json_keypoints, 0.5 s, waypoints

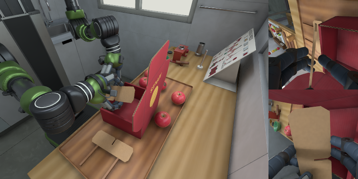R 573 -63 190, 21 71 -67, 23 -71 -67, 55, tips 0 -37 145, 12 35 146, -12 36 146. L 517 -43 184, 24 -70 -67, 22 71 -67, 17, tips 0 17 146, 12 -17 147, -12 -17 147. Base. Camera 787 -343 528, -35 66 -67, 88 47 1
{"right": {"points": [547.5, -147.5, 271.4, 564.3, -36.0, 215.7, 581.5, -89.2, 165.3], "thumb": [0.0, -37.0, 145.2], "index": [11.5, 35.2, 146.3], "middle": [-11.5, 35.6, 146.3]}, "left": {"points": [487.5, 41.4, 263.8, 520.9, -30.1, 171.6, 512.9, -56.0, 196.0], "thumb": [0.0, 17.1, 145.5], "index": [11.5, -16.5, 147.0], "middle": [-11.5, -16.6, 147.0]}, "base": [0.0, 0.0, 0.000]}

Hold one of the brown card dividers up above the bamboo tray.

{"right": {"points": [547.4, -147.5, 271.4, 565.9, -41.2, 210.7, 579.8, -84.0, 170.2], "thumb": [0.0, -27.4, 143.4], "index": [11.5, 26.6, 145.3], "middle": [-11.5, 27.0, 145.3]}, "left": {"points": [491.2, 30.5, 253.3, 523.6, -44.6, 164.4, 517.8, -63.4, 182.2], "thumb": [0.0, 12.1, 145.5], "index": [11.5, -10.5, 147.0], "middle": [-11.5, -10.5, 147.0]}}
